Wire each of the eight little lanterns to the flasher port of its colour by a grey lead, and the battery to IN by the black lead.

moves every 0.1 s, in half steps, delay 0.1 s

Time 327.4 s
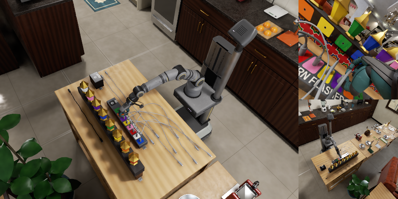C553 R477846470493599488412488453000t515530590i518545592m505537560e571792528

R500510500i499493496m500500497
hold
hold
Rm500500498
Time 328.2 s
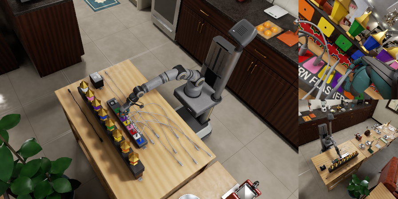C553 R478846470492599487412487453000t514530590i517545592m505537554e571792528

hold
R494512504
hold
R494514504
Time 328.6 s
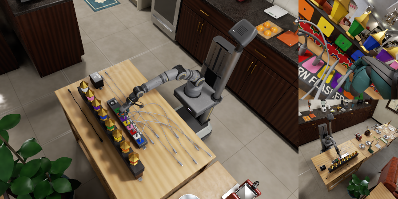C553 R477846471493599487412487453000t514530590i516544592m505538553e570792528

R496516503
R497520501
R497522501
R498524499
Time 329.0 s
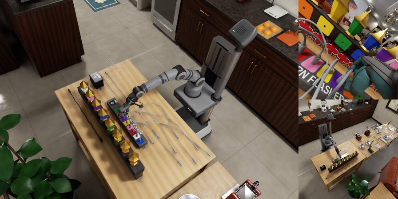C553 R477847471492599487412487454000t514530590i516544592m505538553e570793529

R498528499
R499528497
R501526498
R501528498
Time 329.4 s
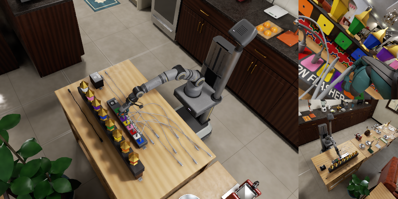C553 R476848471492599487412487454000t514530589i516545592m505538553e570793529

hold
hold
R499514497
R499502497t501508497i502491495
R499500497t500503499i500497499
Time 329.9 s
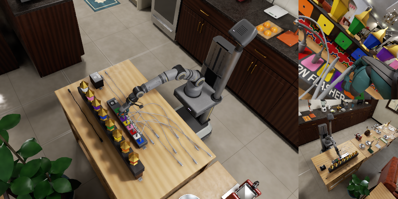C553 R477848471492599487412487454000t514530589i516545592m505538553e570793529

Rt500499500i500501500
Rt500498500
R501500498t500498500i500503500
Rt500497500
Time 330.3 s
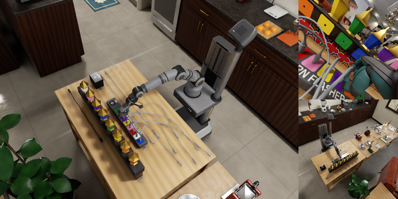C553 R477848471493599488412488453000t514529589i516546592m505538553e570793528

Rt500494501i499508500m500500501
Rt499490502i498511500m500499505
Rt500493502m500500505
Rt500497500m500500505
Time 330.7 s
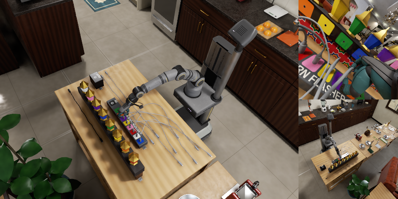C553 R477848471493599488412488453012t514522591i514555592m505537555e570793528

R498498504m500500505
R494494513m500499504
R492484525m500499503
R493468541
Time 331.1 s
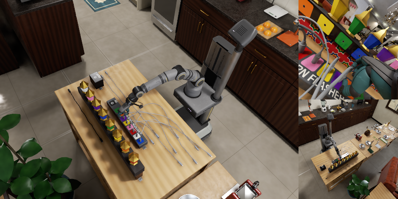C553 R477847471493599488412488453015t514520590i514558592m505537561e570793529

R498454555
R506444561
R512442557
R513450546
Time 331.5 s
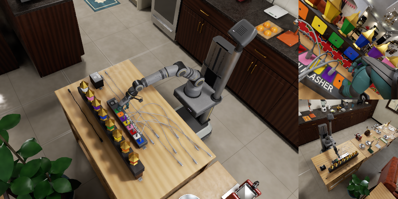C553 R476840480493599488412488453014t514521590i514558592m505536562e571789533

R510464534
R506480519
hold
hold
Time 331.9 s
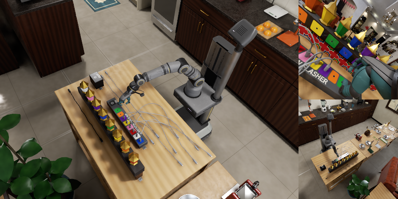C553 R478834486493599488412488453014t514521590i514558592m505536562e575784537

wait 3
B504498500
B514491500
B527482501
B535477502
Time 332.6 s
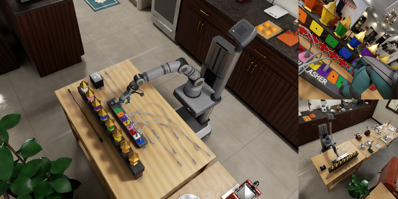C553 R477833486492599488412487453014t514521590i514558592m505536562e573784537

B533478501
B522485501
hold
hold
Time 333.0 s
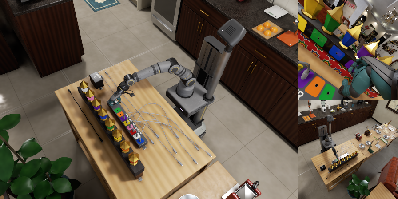C553 R461834485493599488412488453014t514521590i514558592m505536562e558784537

hold
hold
hold
hold
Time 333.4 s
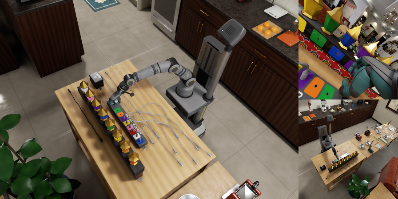C553 R461834485493599488413488453014t514521590i514558592m505536562e558784537

hold
R496500516504500502500
R492500534508498502500
R484502564513498504500
R477502587520498505500
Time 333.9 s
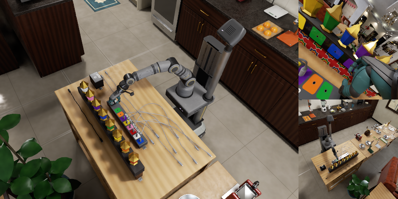C553 R461834488492599490413488452014t514521590i514558592m505536562e558784537

R471504608525498508500
R470502619528496507500
R469504625530496508500
R468504627530496508500
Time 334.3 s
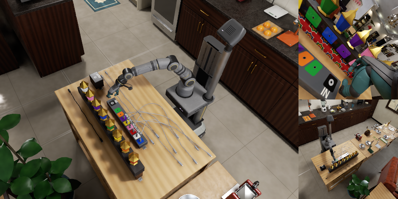C553 R456835506488599504414492449014t514521590i514558592m505536562e558783541

R468506627530496508500
R469504625529496510500
R469504625529496510500
R469504625529496510500
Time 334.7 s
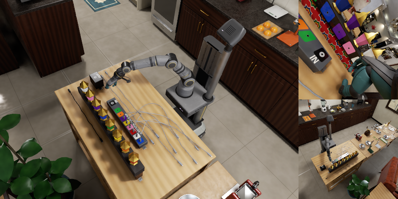C553 R450835528483596520416496446014t514521590i514558592m505536562e556783546

R467506626530496508500
R467506624530496508500
R467506624530496508500
R469506625530496508500
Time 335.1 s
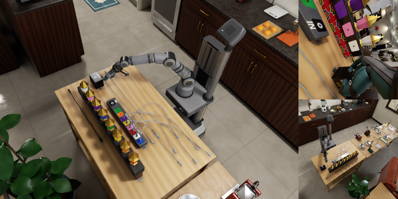C553 R445836550477591535417501444014t514521590i514558592m505536562e554784551

R469510625529496510500
R469516621529498510500
R471534608527498509500
R474552594525498508500
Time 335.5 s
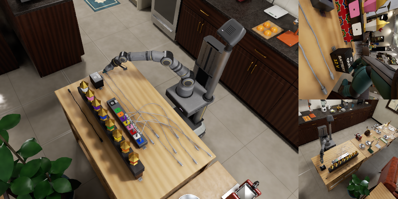C553 R440838571472583549418506442014t514521590i514558592m505536562e551787557

R478572572520498505500
R483578552515498505500
R488570530512498504500
R492554516
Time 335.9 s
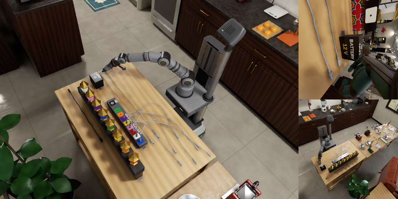C553 R436849583469576557419510442014t514521590i514558592m505536562e546793561

R496532507
hold
hold
R500500500
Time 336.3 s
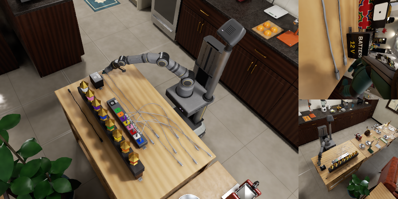C553 R435855585468574559419511442014t514521590i514558592m505536562e545795562

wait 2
R498510504t500501500i500498499
R496520507500498500500t501504499i501495498m500500499
R495534511t500501500i500499499m500500501
R493538510502496501500t500503499i500497499m500500499
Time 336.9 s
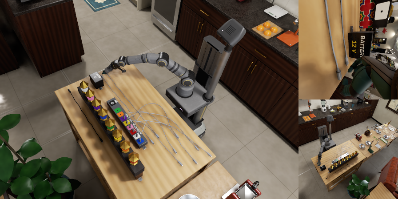C553 R435857586468574559419511442011t514522590i515555591m505536562e544796562

R495536506t500500501i500500501m500500501
R496528503t500501500i500498500
R500516500t501504499i501495499m500500498
Rt500500501i500501500m499500500
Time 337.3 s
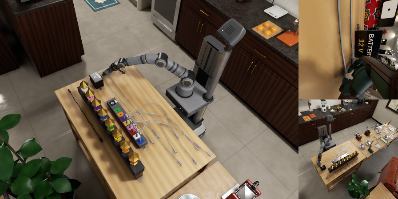C553 R434863587467573559420511441009t514524590i515554591m505536562e542798564

Rt500499501m500500501
Ri499503501
Rt500504500i500496501
Ri500496501
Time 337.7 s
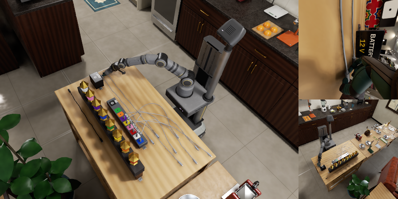C553 R434863587466573559420511441010t514524591i514555591m505536563e542799564

Ri500495500
Ri501495500
Rt500499500i500497500
Rt500500498i500497498m500500499
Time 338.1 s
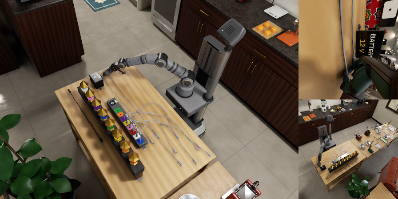C553 R434863587466573559420511441003t514528591i515550592m505536563e542799564

Rt501504497i501495496m500500497
Rt501507496i501493495
Ri501494497m500500497
Rt501508497i502493497m500500497
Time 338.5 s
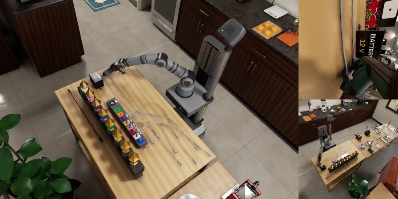C553 R434863587467573559420511441003t515527590i515549591m506536560e542799564

Rt500507498i501494498
Rt500504499i500496499m500500497
Rt500503499i499497499
Rm500500497
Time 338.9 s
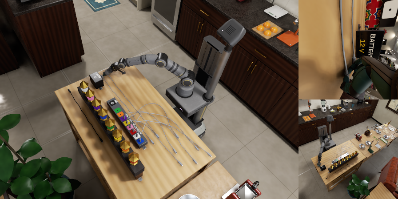C553 R434863587466573559420511441003t515527590i515549592m506536557e542799564

hold
R500494500i501497498m500501498
R501482498498500499500
R503462490495500497500
R508442475488500492500t501504498i501496498
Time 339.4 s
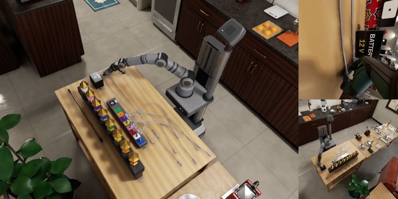C553 R434862587467574559420511441003t515527590i515549591m506537554e542798564

R514426458480500486500
R523412440472502480500
R529414427467502477500
R533426416463502475500
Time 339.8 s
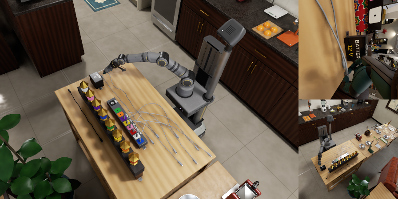C553 R436852581472581552421511440003t515527590i516549591m506537554e545795563

R534448408461500474500t500505498i500495498
R537468402462500472500t500506498i500494498m500500499
R538482401462502472500t501507497i501493497
R539490399462502472500t501508496i502492496
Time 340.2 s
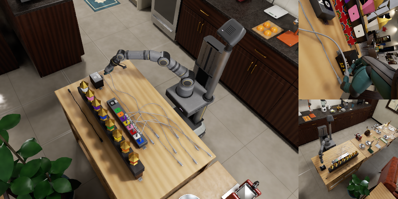C553 R441842568483592535422509438003t515528590i515549592m506537554e546793561

R539492399461502472500t501509496
R539494399461500472500t501510495i501491495
R539494399461500472500
R539494399461500474500
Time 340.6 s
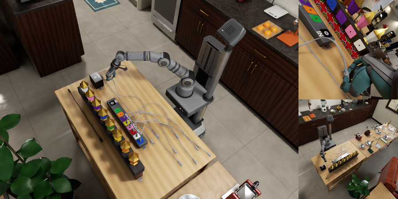C553 R449840548501599511423508437003t515528590i516549592m506537553e546793559

R539494399461502474500
R539494399461502474500
R539494399462502472500
R539494399462502472500
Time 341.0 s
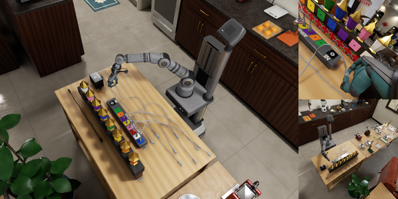C553 R457839530516598489423506436003t515527590i515549592m506537553e546793558

R539496399462500472500
R539496399461500474500
R539496399460500473500
R539496399460502473500
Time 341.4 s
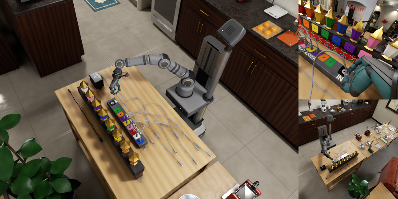C553 R463838514529591471423504436003t515527590i515549592m506537553e545794556

R536502400463502475500
R531512401467502477500t501509496i502492496
R522522406472502480500t500506498i501495498
R516532414477500484500t500505498
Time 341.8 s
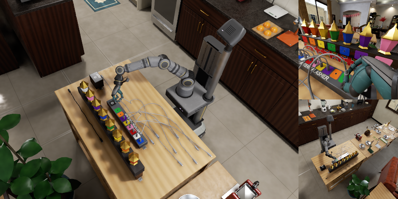C553 R470838494543575450423501436003t515527590i515549592m506537553e544795555

R508534430485500490500
R502534447490500493500t501505498
R497526465
R497518479
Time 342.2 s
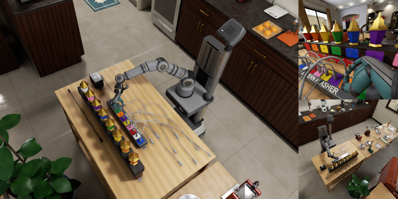C553 R472843481548566442423500436003t515527591i515549592m506537553e541799552

R499510488
hold
hold
hold
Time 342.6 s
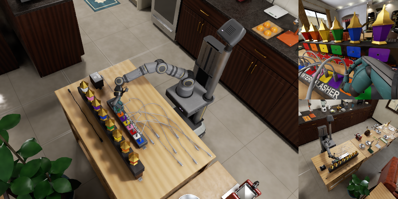C553 R472846478549565442423500436003t515527591i515549592m506537553e540801551

hold
hold
hold
hold
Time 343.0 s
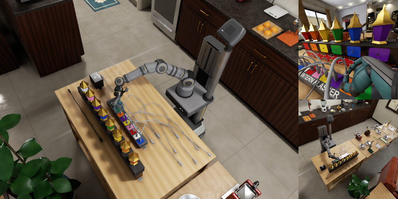C553 R472846478549565442423500436003t515527591i515549592m506537553e540801551

hold
hold
hold
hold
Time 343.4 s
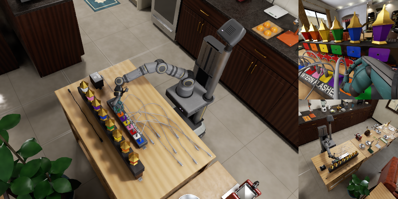C553 R472846478549565442423500436003t515527591i515549592m506537553e540801551

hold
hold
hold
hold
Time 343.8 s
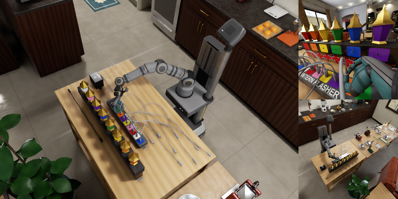C553 R472846478549565442423500436003t515527591i515549592m506537553e540801551

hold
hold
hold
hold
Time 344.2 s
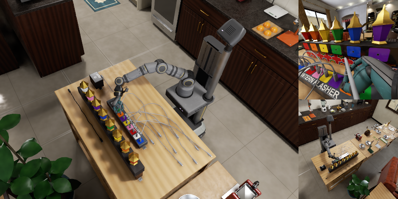C553 R472846478549565442423500436003t515527591i515549592m506537553e540801551

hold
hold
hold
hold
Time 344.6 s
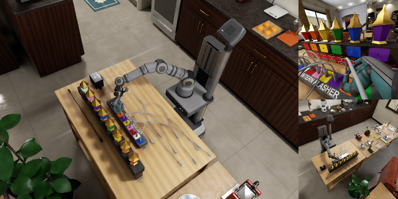C553 R472846478549565442423500436003t515527591i515549592m506537553e540801551

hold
R499502502501500503500
R499504502502500505500
R496508503504500506500
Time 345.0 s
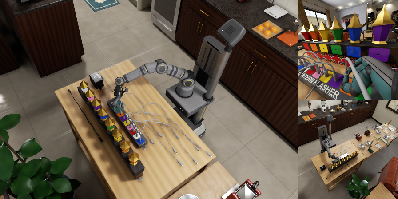C553 R472846478549565442423500436003t515527591i515549592m506537553e540801551

R497510501504500506500
R497512501
R500510500
R500508500
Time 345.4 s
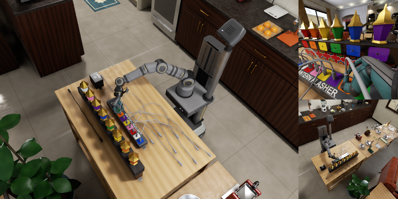C553 R472848478546568443423499436003t515527591i515549592m506537553e540801551

R500508500
hold
hold
Rt500507497i501494497
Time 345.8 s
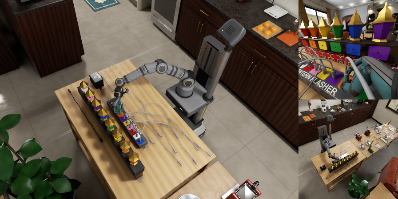C553 R472849478546568443423498436003t515527591i515548592m506537553e540801551

Ri501493496
Rt500508496i501492496
Rt501511495i502490494
R500504500506500505500t501517491i503485490
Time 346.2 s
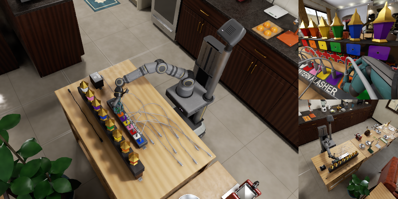C553 R472849478546568443423498436003t515527591i515548592m506537553e540801551

R502504501513500511500t502519489i504483488
R503504499520502519500
R503504499527502522500
R501506498531502527500
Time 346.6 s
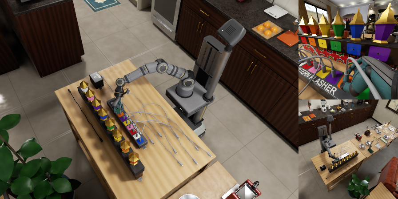C553 R472849478543573446423498436003t516528591i516548592m506537553e541799550

R500506500533502528500
R500508500533502528500
R500506500533500528500
R503508499533500528500
